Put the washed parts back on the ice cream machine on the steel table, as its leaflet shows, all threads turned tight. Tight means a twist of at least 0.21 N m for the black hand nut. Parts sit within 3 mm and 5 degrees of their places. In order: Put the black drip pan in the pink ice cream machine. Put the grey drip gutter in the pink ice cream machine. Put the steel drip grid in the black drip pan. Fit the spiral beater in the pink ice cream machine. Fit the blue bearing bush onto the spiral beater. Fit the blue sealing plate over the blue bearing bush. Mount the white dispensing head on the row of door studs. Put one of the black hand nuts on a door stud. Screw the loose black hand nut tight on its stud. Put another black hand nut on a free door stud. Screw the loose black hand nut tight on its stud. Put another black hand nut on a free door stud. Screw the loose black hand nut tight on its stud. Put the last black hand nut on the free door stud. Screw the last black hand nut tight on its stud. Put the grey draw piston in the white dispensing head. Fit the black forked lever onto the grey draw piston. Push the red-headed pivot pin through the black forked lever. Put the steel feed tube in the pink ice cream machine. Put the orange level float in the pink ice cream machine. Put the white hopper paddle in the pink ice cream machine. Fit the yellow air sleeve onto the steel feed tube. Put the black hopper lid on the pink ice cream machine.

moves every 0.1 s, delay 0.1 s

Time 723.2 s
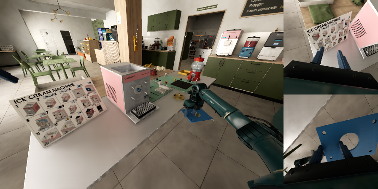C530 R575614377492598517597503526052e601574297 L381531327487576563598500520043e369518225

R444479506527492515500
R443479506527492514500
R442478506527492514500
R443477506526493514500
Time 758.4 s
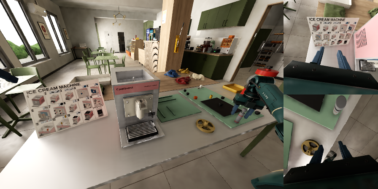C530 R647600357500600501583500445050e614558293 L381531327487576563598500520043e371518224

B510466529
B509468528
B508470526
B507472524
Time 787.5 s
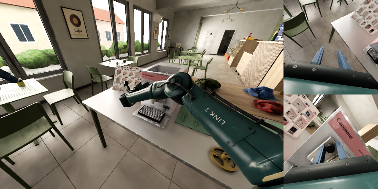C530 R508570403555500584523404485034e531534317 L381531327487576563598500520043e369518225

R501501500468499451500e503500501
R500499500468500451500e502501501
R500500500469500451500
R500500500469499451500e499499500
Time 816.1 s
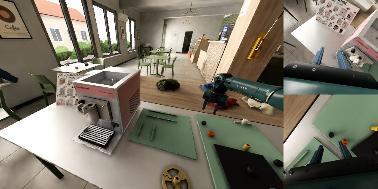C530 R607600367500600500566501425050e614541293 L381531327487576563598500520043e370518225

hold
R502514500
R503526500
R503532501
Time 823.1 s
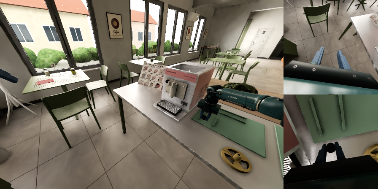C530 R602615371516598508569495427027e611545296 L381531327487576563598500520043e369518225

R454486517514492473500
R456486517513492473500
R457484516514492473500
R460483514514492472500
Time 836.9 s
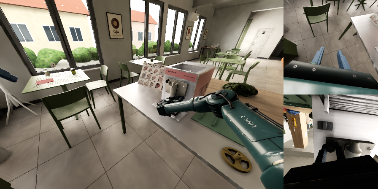C530 R574592400576499564436513576027e574552318 L381530327487576563598500520043e370517225

R500501500544500538500
R500501501544500538500
R500501501544499539500
R500501501545499539500
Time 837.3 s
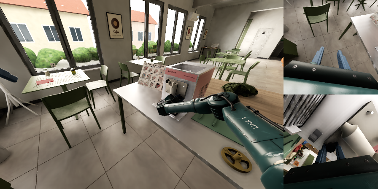C530 R574592400576500564453432556027e574552318 L381530327487576563598500520043e370517225

R500501501545500539500
R499500501544499538500
R499500501545499538500
R499500501545500538500
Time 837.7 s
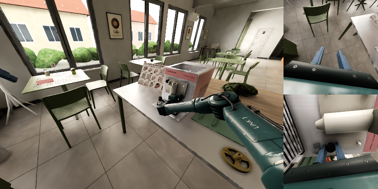C530 R574592400576500565505400495027e574552318 L381530327487576563598500520043e369517225

R499500501545500539500
R500500501545500538500
R500500501545500538500
R499500501544500538500
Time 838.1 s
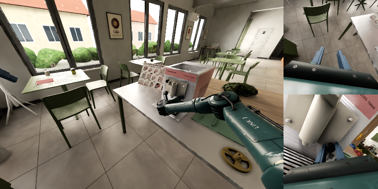C530 R574593400576500565554444437027e575552318 L381530327487576563598500520043e370517225

R499500501544500538500
R500499501545500538500
R500499501545500539500
R500499501541500535500
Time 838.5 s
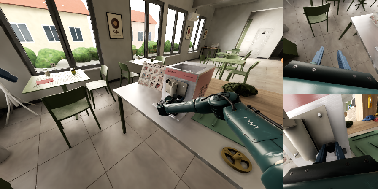C530 R574593400576500565562529427027e575552318 L381530327487576563598500520043e370517225

R500499500526500522500
hold
R500500500502500501500
hold
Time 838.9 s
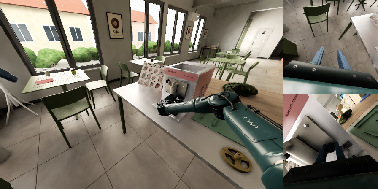C530 R574592400576500565554556438027e574552318 L381530327487576563598500520043e369517225

hold
R500500500481500483510
R500500500463500467507e489487504
R500500500457501462500
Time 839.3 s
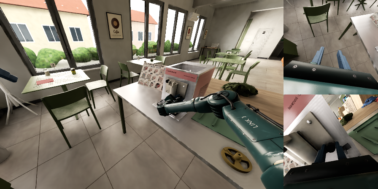C530 R574593400576499565565512425034e572549319 L381530327487576563598500520043e369518225

R500499500457501462500
R500500500456500462500
R500500500455500461500
R500500500455500461500e493492501
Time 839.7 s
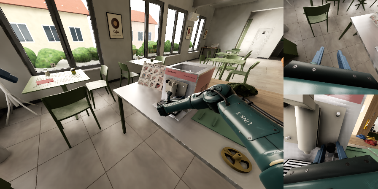C530 R574593400576499565546430446034e567544320 L381531327487576563598500520043e369517225

R500499500456500461500e500498500
R500500500456500462500e501500500
R500501500456501461500e499501500
R500500500456500461500e501501500
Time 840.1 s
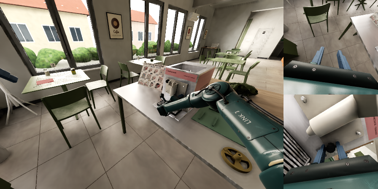C530 R574592400576499565501400498034e567543320 L381530327487576563598500520043e369517225

R500500500456500462500e502501500
R500500500456500462500e499497500
R500500500456500461500e498497500
R500500500456500461500e501501500
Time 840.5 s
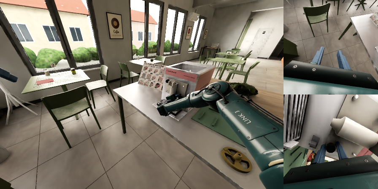C530 R574593400575500566445444562034e567543320 L381530327487576563598500520043e370517225

R500500500456501461500e500502500
R500500500456501461500e499500500
R500500500456500462500e501500500
R500500500455500462500e501500500
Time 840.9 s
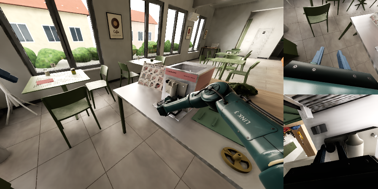C530 R574593400576500565436518574034e567544320 L381531327487576563598500520043e369518225

R500501500455500461500e499499500
R500500500455500461500e497499501
R500499500456500461500e501501500
R500500500456500461500e501502500
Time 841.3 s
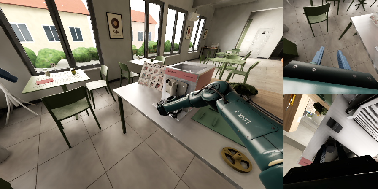C530 R574592400576500565469588536034e567543320 L381530327487576563598500520043e370517225

R500500500462500466466e500501500
R500500500494500494500
R500500500527500523500
R500500500541500536500
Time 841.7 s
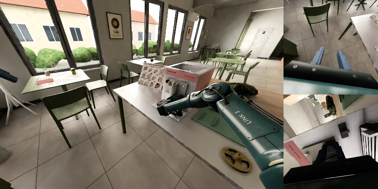C530 R574592400576500565480595524026e569545319 L381530327487576563598500520043e370517225

R500500500544500539500
R500501500544500539500
R500501500544500540500
R500501500543499539500
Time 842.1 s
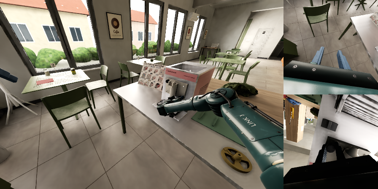C530 R574592400576500565439534571026e573550318 L381530327487576563598500520043e369517225

R500501500544499538500
R500501500544499539500
R499501501544499538500
R499501501544499539500
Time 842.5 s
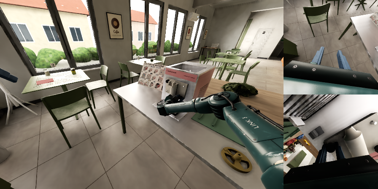C530 R574592400576500565444448565026e574552318 L381530327487576563598500520043e370517225

R499501501544499539500
R499500501544499538500
R499500501544499539500
R499500501544499538500
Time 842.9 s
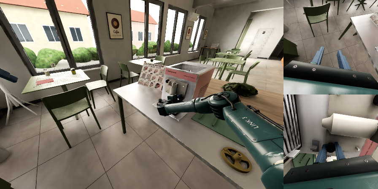C530 R574592400576500565490401511026e575552318 L381530327487576563598500520043e369517225

R499500501545500539500
R499500501545500539500
R499500501545500539500
R499500501545500539500
